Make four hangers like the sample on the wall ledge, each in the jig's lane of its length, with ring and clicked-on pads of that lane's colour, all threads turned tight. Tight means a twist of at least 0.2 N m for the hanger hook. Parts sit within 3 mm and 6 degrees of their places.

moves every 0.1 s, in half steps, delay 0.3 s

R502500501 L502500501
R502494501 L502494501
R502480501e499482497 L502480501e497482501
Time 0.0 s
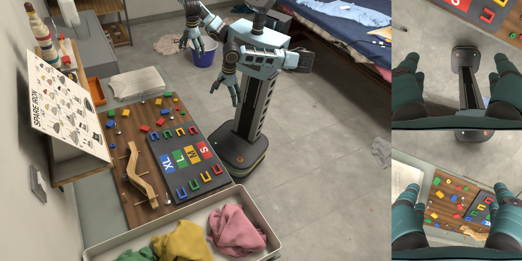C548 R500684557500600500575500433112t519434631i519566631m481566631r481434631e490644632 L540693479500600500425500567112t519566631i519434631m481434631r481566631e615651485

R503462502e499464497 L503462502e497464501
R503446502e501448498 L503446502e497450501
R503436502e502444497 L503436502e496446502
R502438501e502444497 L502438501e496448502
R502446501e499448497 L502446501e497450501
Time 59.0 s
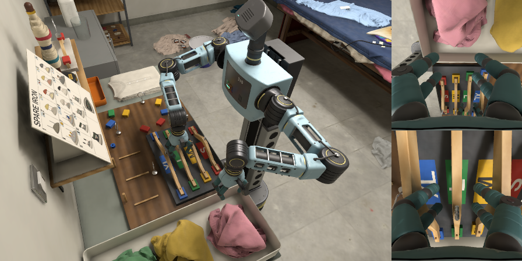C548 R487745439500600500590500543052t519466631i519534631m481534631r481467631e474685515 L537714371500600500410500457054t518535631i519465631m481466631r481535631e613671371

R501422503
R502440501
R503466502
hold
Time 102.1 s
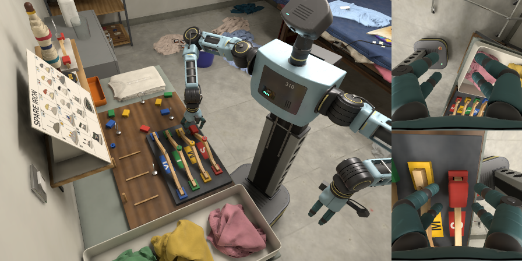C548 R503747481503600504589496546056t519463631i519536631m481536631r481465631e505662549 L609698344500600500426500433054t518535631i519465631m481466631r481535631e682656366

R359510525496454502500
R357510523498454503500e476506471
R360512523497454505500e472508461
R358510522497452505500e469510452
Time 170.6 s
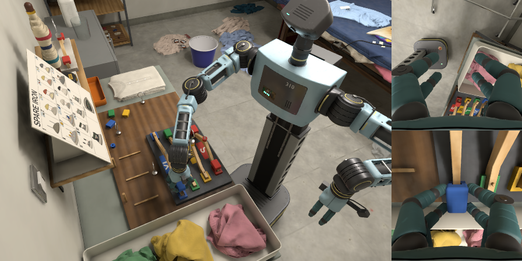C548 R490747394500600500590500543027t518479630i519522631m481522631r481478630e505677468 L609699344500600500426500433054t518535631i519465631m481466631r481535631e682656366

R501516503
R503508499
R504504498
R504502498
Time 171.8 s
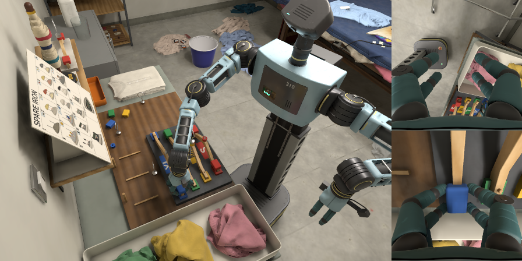C548 R490753394499600502590500544027t518479630i519522631m481522631r481478630e508679465 L610698344500600500426500433054t518535631i519465631m481466631r481535631e682656366

hold
R500518504t500520492i500470486m500470486r500530486
R500508504t500507498i500489497m500489497r500511497
R500502504t500499500i500501500m500501500r500499500
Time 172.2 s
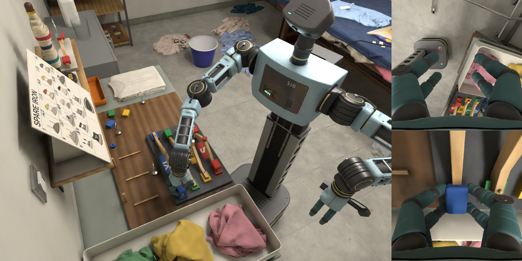C548 R490753394499600501590500544027t518479630i519522630m481521630r481478630e509680464 L610698345500600500426500433054t518535631i519465631m481466631r481535631e681656366

R500494504t500497500i500503500m500503500r500497500
R500476504t500495500i500505500m500505500r500495500
R501450506t500493500i500506500m500506500r500493500
R501414506
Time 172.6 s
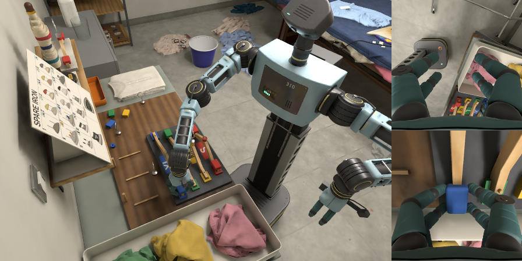C548 R490753394499600502590500544030t518477630i519524631m481523630r481477630e508680465 L609699344500600500426500433054t518535631i519465631m481466631r481535631e681656366

R501386506t500497501r500497501
R501364503
R501350503m500501501
R501344503
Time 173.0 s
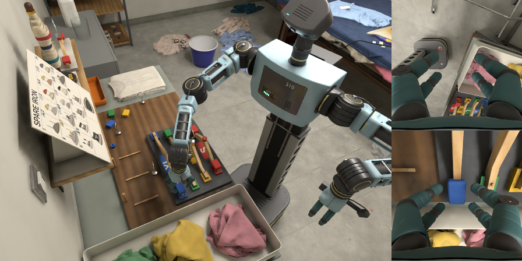C548 R490741394499600502590500544043t518470630i519530631m481529630r481470631e504675468 L609698344500600500426500433054t518535631i519465631m481466631r481535631e682656366

R501344503
R502352504
R502364504
R502392504
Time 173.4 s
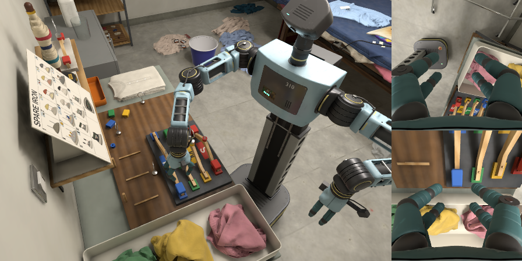C548 R490718394499600502590500544044t518470631i519530631m481530631r481470631e501666469 L609699344500600500426500433054t518535631i519465631m481466631r481535631e682656366

R500422504
R501456503
hold
hold
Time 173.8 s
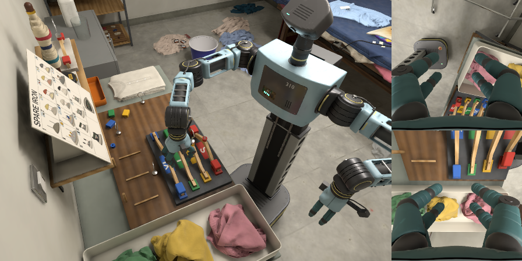C548 R490696394499600502590500544044t518470631i519530631m481530631r481470631e501655468 L610699344500600500426500433054t518535631i519465631m481466631r481535631e682656366

hold
B500499501
B499493504
B497481511
B496466518
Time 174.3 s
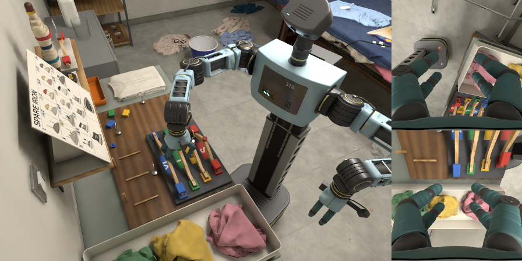C548 R490692394499600502590500544044t518470631i519530631m481530631r481470631e502653467 L609699344500600500426500433054t518535631i519465631m481466631r481535631e682656366

B494454525
B493446529
R496500510 B493441532
B493439534
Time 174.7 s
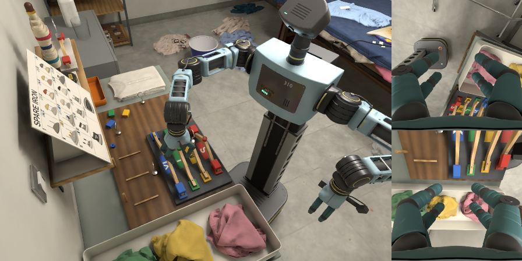C548 R489692395499600503588500547044t518470631i519530631m481530631r481470631e497653471 L610699349500600501428500430054t518535631i519465631m481466631r481535631e680656375

B493441533
B494447529
B495456524
B496467518
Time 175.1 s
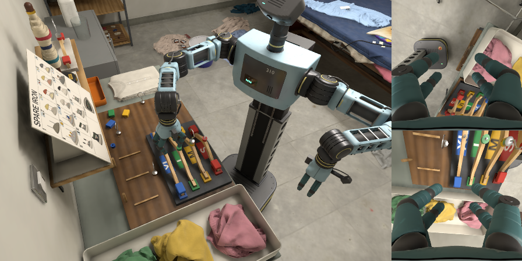C548 R481692406499600502584500555044t518470631i519530631m481530631r481470631e484653480 L605698371500600500435500424054t518535631i519465631m481466631r481535631e675656401

B497481511
hold
hold
hold
